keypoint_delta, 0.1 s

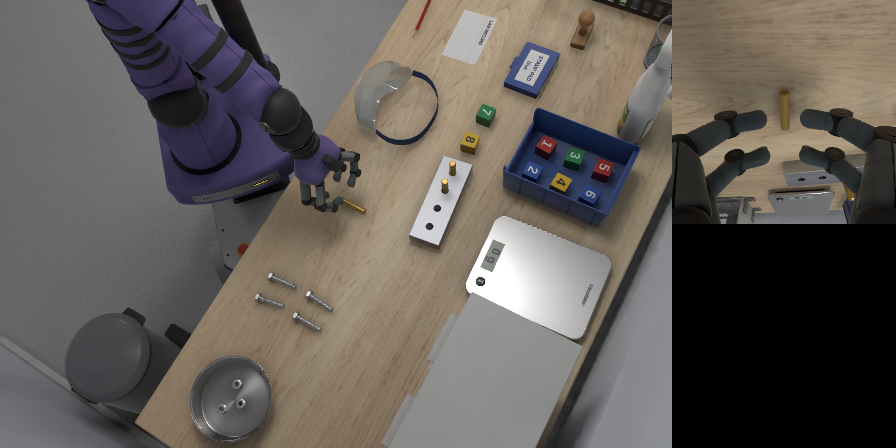R -175 1159 553, 27 95 -16, 54 -1 84, 26, tips 18 -21 131, 18 21 131, -18 21 131, -18 -21 130. Camera 1213, -14 91 38, 99 16 0

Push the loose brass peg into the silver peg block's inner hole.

R511507495483506505488506512t500500500i500500500m500500500r500500500
